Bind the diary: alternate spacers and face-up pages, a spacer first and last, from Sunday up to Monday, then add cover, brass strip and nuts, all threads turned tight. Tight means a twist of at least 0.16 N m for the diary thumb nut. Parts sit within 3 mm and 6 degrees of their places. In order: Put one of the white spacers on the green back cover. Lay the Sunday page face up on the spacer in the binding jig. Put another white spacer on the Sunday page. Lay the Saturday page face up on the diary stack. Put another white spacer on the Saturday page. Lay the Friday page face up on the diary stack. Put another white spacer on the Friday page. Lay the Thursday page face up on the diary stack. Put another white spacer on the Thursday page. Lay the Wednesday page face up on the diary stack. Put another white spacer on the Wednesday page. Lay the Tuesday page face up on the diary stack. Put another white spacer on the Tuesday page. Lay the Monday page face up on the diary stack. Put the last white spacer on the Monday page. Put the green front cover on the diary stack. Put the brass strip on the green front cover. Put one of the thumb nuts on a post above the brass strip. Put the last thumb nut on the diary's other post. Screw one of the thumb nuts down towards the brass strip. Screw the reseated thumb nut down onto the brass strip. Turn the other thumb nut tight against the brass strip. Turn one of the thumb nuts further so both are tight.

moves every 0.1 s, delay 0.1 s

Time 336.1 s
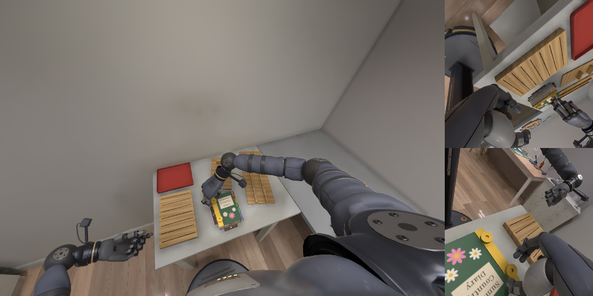C547 R491670325500600500429500429036t515522624i523572626m507573626r490540566l479539560e578600316 L431654285593483531484401494019t515477624i515429625m507457574r490460566l479461559e415625195

R499500500500453500500
R500500500500453499500
R500500501500453499500e456491510
R500501500500454499500e458487509
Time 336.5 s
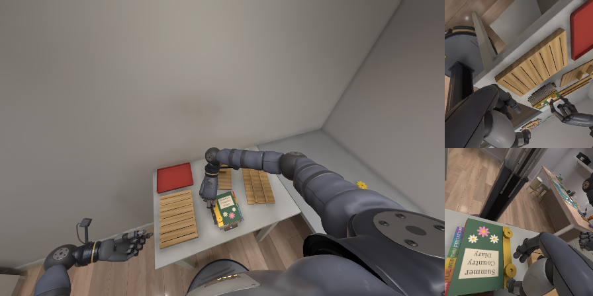C547 R491670325500600500490500400036t515522624i523572626m507573626r490540566l479539560e560598321 L431654285593483531484401494019t515477624i515429625m507457574r490460566l479461559e416625195

R500501500500457499500
R500502500500464500500
R500505500500474500500
R500508501500486500500
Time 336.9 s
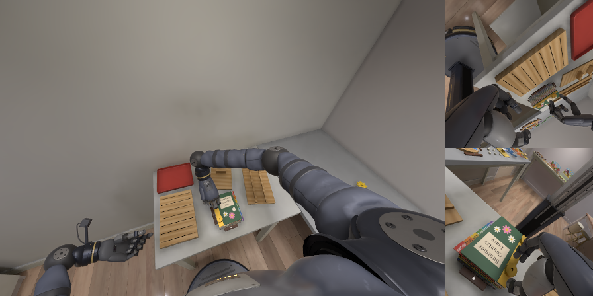C547 R491671325500600500547500412036t515522624i523572626m507573626r490540566l479539560e546594324 L431654285593483531484402494019t515477624i515429625m507457574r490460566l479461559e416625195

R500509500500495500500
R501507500
hold
hold
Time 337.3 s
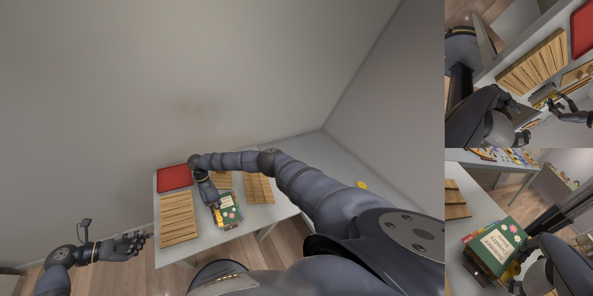C547 R491674325500600500554499416036t515522624i523572626m507573626r490540566l479539560e542595323 L431654285593483531484401494019t515477624i515429625m507457574r490460566l479461559e415625195

Rt500502500i500497500m500498500
Rt500510500i500488500m500489500
Rt500512500i500486500m500487500
Rt500510500i500492499m500494499
Rt500500499i500495499m500498499
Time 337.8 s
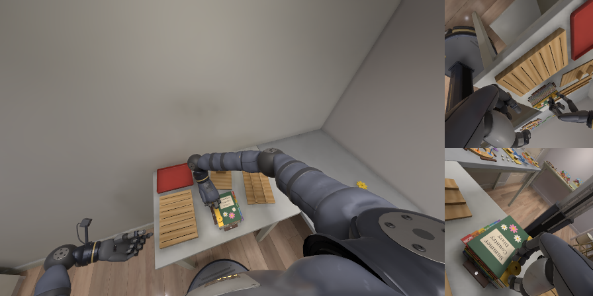C547 R491674325500600500554500416020t515529625i524564627m507564626r490540566l479539560e542595323 L431654285593483531484401494019t515477624i515429625m507457574r490460566l479461559e416625195

Rt501509497i499492498m499495498r500501499l500500499
Rt502517494i498488496m499491496r500500497l501500497
Rt502522492i498487495m499490495
Rm500491496r500500497l501500497
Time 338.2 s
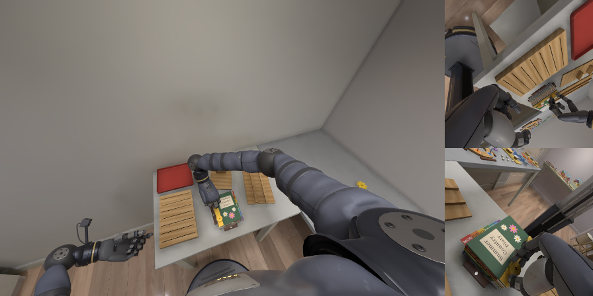C547 R491674325500600500554500416018t515529624i524562626m506562625r490540565l479539558e542595323 L431654285593483531484401494019t515477624i515429625m507457574r490460566l479461559e416625195

R500499500500504500500t503522493i498486496r500500497
R500499500500511500500t503521493r500500497l500500498e506498502
R500499500501521500500r500500497l500500498
R500499500501529500500
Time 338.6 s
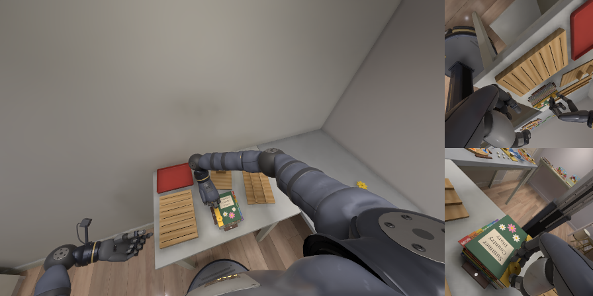C547 R491674325500600500547499412017t514530624i525562626m507561625r490540561l479539555e543595323 L431654285593483531484402494019t515477624i515429625m507457574r490460566l479461559e416625195

R501500500500534500500r500501497l500501498
R501500499500536500500
R501499499500537500500
R501499499500538501500t505521493i496487495r499501499l500501499e536504496
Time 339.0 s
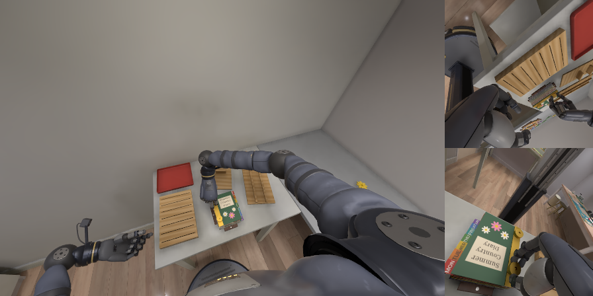C547 R491674325501600500501500400016t514530624i525561626m507561625r490541558l479540553e553597322 L431654285593483531484401494019t515477624i515429625m507457574r490460566l479461559e416625195

R501500499500538501500
R501500499500537501500
R501499499500537500500t505522493r500501499l500501499
R501499499501538500500
